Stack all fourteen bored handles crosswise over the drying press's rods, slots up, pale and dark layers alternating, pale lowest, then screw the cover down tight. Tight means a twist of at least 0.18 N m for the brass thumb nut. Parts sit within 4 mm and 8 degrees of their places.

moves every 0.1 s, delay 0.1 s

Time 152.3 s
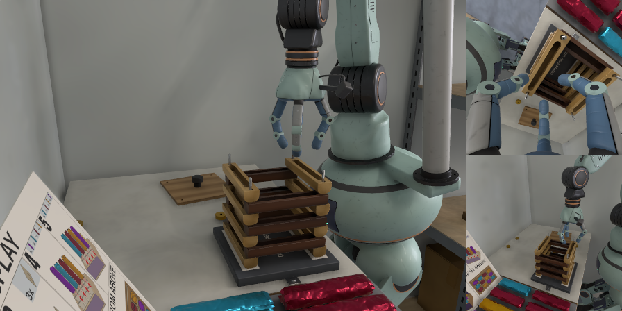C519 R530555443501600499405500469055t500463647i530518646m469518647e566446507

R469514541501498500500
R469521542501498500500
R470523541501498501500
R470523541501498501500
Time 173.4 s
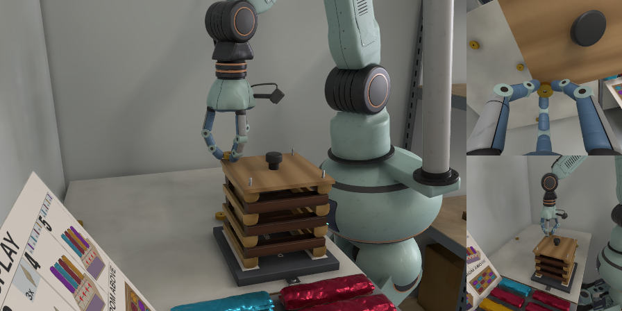C519 R498563446499600499439499421022t500484645i514513647m481510647e552449492

R500501499500556500500
R500501499500557499500
R499501499500556499500
R499501499500556500500
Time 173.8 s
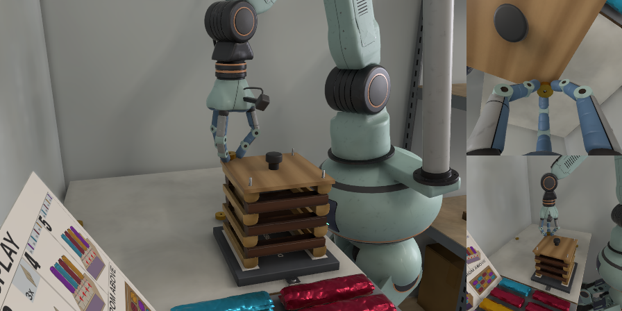C519 R498563445499600500400499493022t500484645i514513647m481510647e552449492

R499501499500555500500
R499501499500556500500
R499501500500556500500
R499501500500556500500
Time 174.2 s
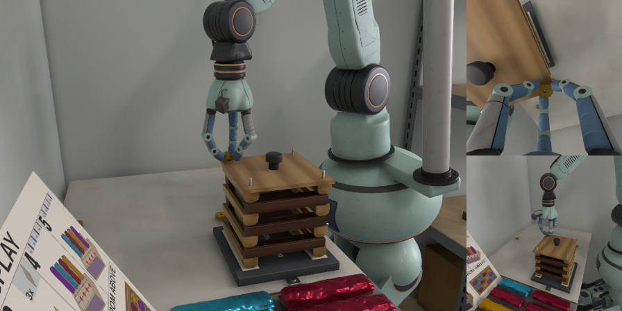C519 R497563445499600500427500569022t500484645i514513647m481510647e551450491

R498501500500556500500
R498500501500556500500
R499500501500556501500
R499501501500556501500
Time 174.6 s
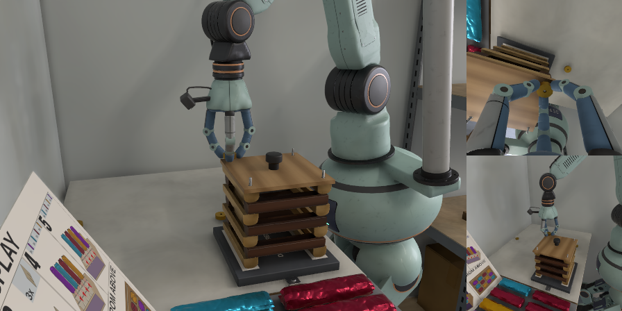C519 R497563445499600500503500600022t500483645i514512647m481510647e551450491

R499501501500551500500
R499500501500533500500
hold
R500501500500502500500
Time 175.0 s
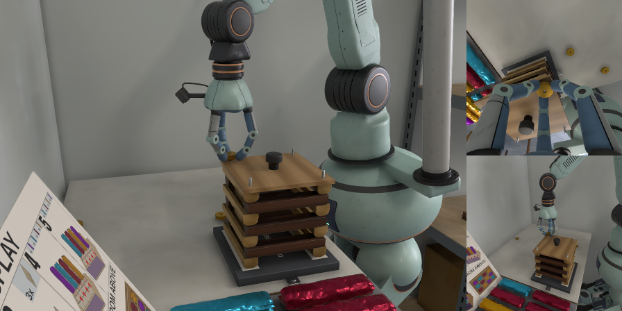C519 R497563445499600500558500581022t500483645i514513647m481510647e551450491

hold
hold
R501501501t500499501i501497500m504499500
R502501501499496500500t500500501i500499500m501500500
R502501501500478500500t500499500i501501500m499501500
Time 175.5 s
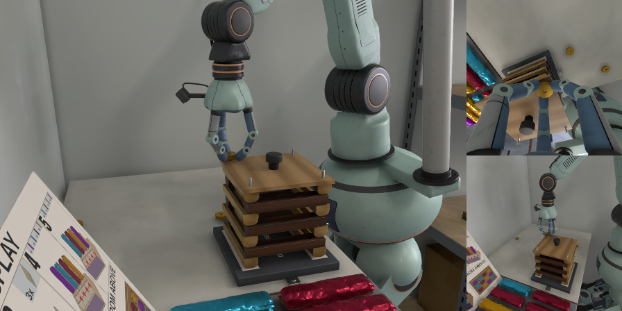C519 R497563445499600500559500581022t500483645i514512647m481510647e551450491

R501501500500458500500t500498499i501502500m497502500
R500500500500449500500t500498499i503502500m496502500
R500500500500448500500
R500500500500449500500
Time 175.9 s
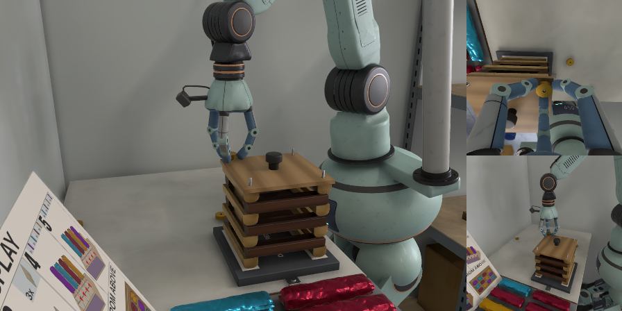C519 R497563446499600500511500599028t500479646i516514647m479511648e551449491

R500500500500448500500i502501500
R500500500500447500500t500499500i503500499m501500499
R500500500500448500500i502499499
R500500500500448499500t500499500
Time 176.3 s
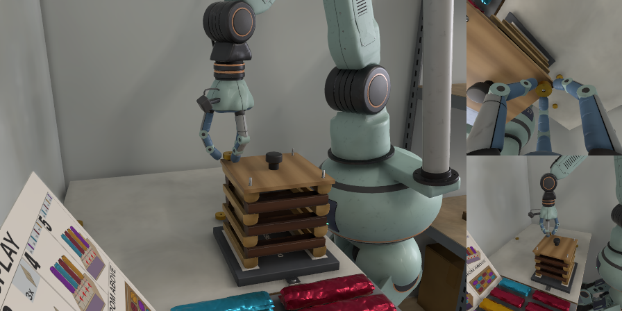C519 R497563446499600500438499579031t500478646i519515647m477512648e551449491

R500500500500448499500i501499500m501500500
R500500500500448500500t500499501i501499500
R500500500500448500500t500499501i501499500m501500500
R500500500500448500500i501499500
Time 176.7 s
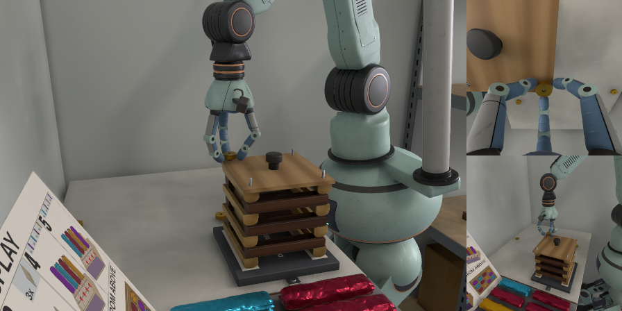C519 R497563446499600500401499512031t500477646i520513646m478512647e551449491

R500500500500448500500t500499500
R500500500500448500500
R500500500500449500500
R500500500500448500500
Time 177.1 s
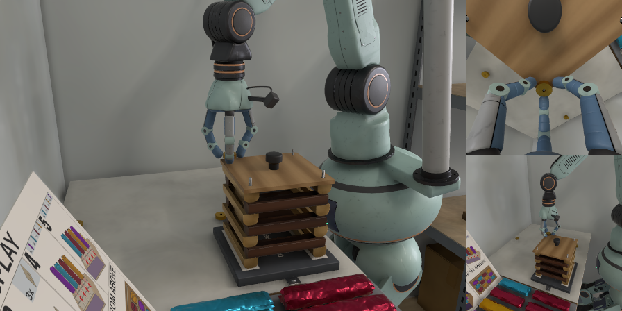C519 R497563446499600500421499439032t500476647i521512646m479512647e551449491

R500500500500447500500
R500500500500448500500
R500500500500448500500
R500500500501448500500
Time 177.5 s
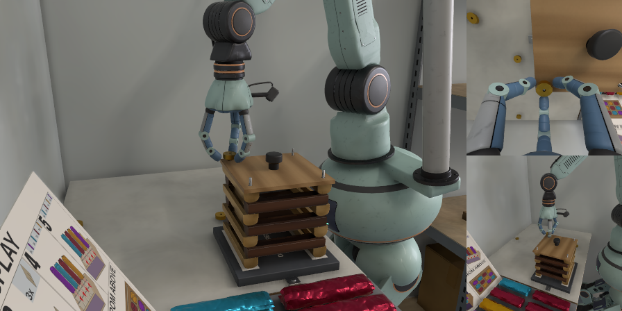C519 R497563446499600499486499401032t500476647i521512646m479512647e551449492

R500500500501448500500
R500500500500448500500
R500500500500448500500
R500500500500449500500
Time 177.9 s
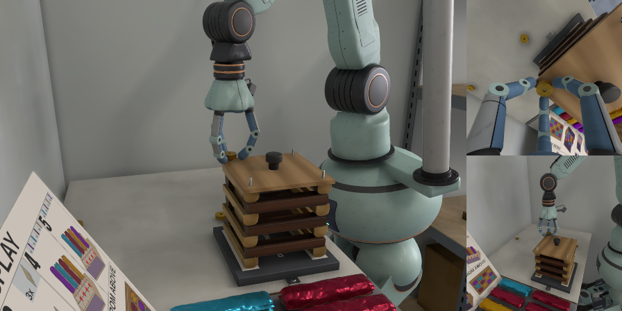C519 R497563446499600500561500421032t500476647i521512646m479512647e551449491

R500500500500448500500
R500500500500448500500
R500500500500449500500
R500500500500447500500
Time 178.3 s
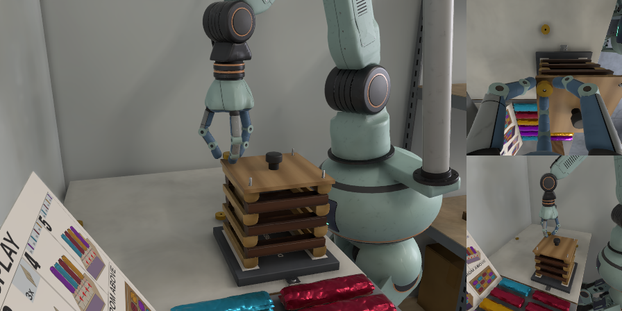C519 R497563446499600500599501485032t500476647i521512646m479512647e551449491

R500500500500452500500
R500500500500470500500
R500500500500489500500
hold
